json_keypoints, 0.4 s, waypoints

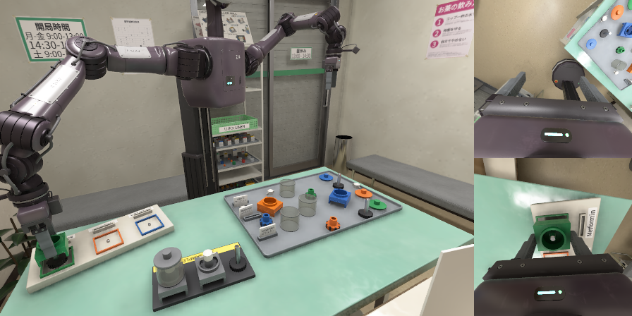R 57 -751 84, 0 0 -100, -93 37 0, 67. L 483 284 377, 0 0 -100, 0 -100 0, 110. Base. Camera 698 -882 452, -51 79 -35, 85 53 -5
{"right": {"points": [56.3, -751.1, 203.5, 97.0, -767.1, 83.6, 16.2, -734.7, 83.5]}, "left": {"points": [482.8, 284.0, 496.8, 482.6, 219.2, 376.7, 482.6, 349.2, 376.9]}, "base": [0.0, 0.0, 0.000]}

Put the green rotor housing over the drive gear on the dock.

{"right": {"points": [56.4, -751.0, 193.4, 92.7, -765.3, 73.4, 20.6, -736.4, 73.3]}, "left": {"points": [482.8, 283.9, 496.7, 482.8, 219.0, 376.7, 482.8, 349.0, 376.8]}, "base": [0.0, 0.2, 0.000]}
